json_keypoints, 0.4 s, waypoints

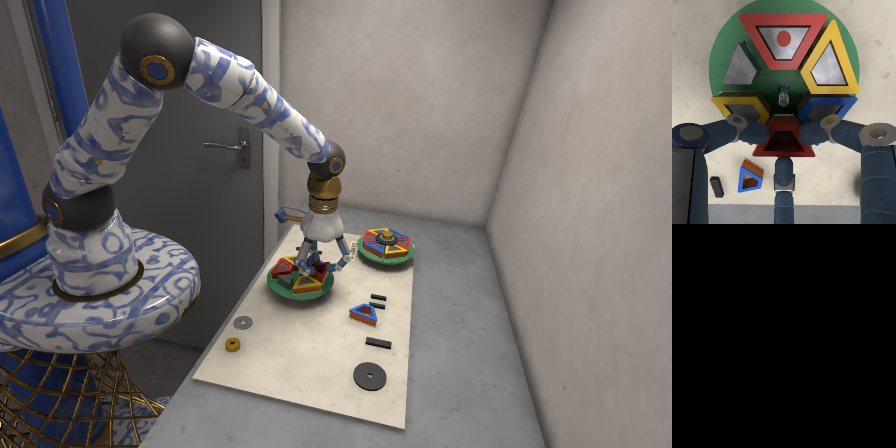R 473 164 70, 1 -1 -100, 49 87 -1, 32, tips 0 -24 133, 21 12 132, -20 12 132. Base. Camera 624 -524 561, -15 87 -47, 97 21 8
{"arm": {"points": [472.5, 165.3, 190.2, 460.4, 141.6, 70.4, 485.8, 186.5, 70.1], "thumb": [0.0, -24.2, 132.7], "index": [20.6, 11.7, 132.1], "middle": [-20.3, 11.8, 132.4]}, "base": [0.0, 0.0, 0.000]}

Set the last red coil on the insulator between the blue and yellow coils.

{"arm": {"points": [473.1, 164.5, 180.2, 463.7, 147.6, 60.3, 482.5, 180.5, 60.2], "thumb": [0.0, -8.3, 122.7], "index": [0.6, -0.3, 117.1], "middle": [-0.3, -0.2, 117.4]}, "base": [-0.1, -0.2, 0.000]}
